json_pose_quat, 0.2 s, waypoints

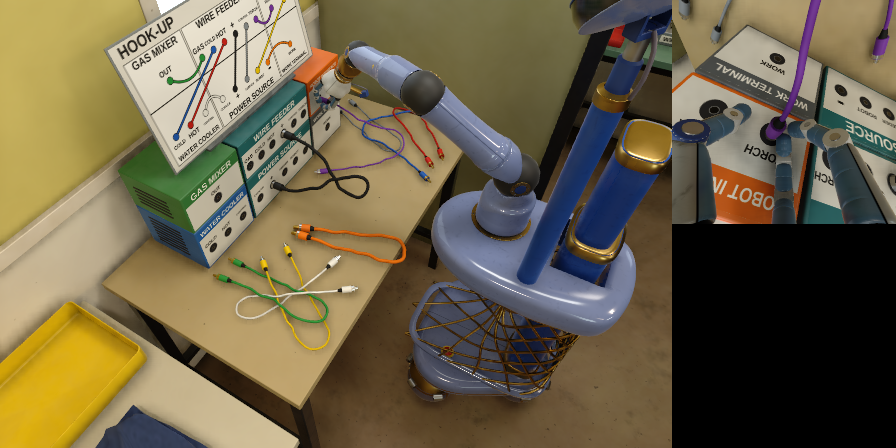R 697 -95 1006, 55 -7 -83, 12 99 -1, 32, tips 0 -48 147, 9 8 146, -10 5 146. Base. Camera -33 956 1911, 36 -53 -76, -85 -52 -4
{"arm": {"position": [0.697, -0.095, 1.006], "rotation": [0.291, 0.056, 0.955, -0.020], "gripper": 0.032, "thumb": [0.000, -0.048, 0.147], "index": [0.009, 0.008, 0.146], "middle": [-0.010, 0.005, 0.146]}, "base": [0.000, 0.000, 0.000]}

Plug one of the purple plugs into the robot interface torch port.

{"arm": {"position": [0.685, -0.091, 1.020], "rotation": [0.292, 0.064, 0.954, -0.022], "gripper": 0.045, "thumb": [0.000, -0.049, 0.147], "middle": [-0.030, 0.002, 0.151]}}
